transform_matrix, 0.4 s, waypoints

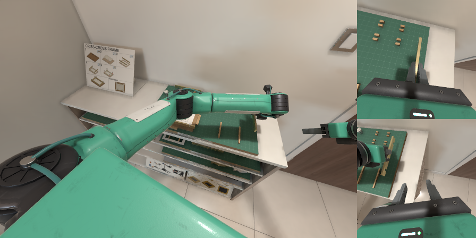R 655 -286 965, 50 29 -82, 51 -86 0, 52. L 756 -88 880, 59 12 -80, 20 -98 0, 7. Base. Camera 125 36 1376, 59 33 -74, 48 -88 0
right matrix: 0.703 0.510 0.495 0.655 0.418 -0.860 0.293 -0.286 0.576 0.001 -0.818 0.965; gripper: 0.052
left matrix: 0.785 0.202 0.585 0.756 0.162 -0.979 0.120 -0.088 0.598 0.000 -0.802 0.880; gripper: 0.007
base: 0.000 0.000 0.000

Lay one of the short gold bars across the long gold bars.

right matrix: 0.703 0.510 0.495 0.655 0.417 -0.860 0.293 -0.286 0.576 0.001 -0.818 0.965
left matrix: 0.792 0.183 0.582 0.696 0.144 -0.983 0.112 0.047 0.593 -0.005 -0.805 0.912; gripper: 0.000
